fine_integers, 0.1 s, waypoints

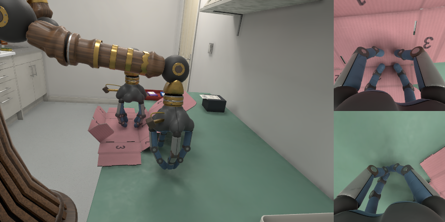R 695 -296 899, 1 -21 -98, -9 97 -21, 127, tips 0 -8 178, 13 0 180, 0 139 161, -13 1 180. L 566 43 881, 0 0 -100, -70 71 0, 47, tips 0 33 179, 34 0 179, 0 -34 179, -33 0 179. Base. Camera 586 -800 1266, 15 92 -36, 99 -13 9
69453,-29551,89912,1398,-31204,3312,12709,0,-784,17765,1324,50,18040,-25,13885,16115,-1324,86,18002,56574,4267,88115,11967,-29044,-3,4713,0,3280,17907,3375,0,17900,-48,-3392,17901,-3320,-12,17893,0,0,0

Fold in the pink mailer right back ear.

66496,-28665,90272,1476,-31292,3287,12679,0,-749,17749,719,2,17748,-30,14023,16002,-794,2,17750,56132,4448,86529,11948,-29055,-101,5454,0,3681,18007,4245,29,18285,-251,-3771,18103,-3569,-130,18079,41,-46,2
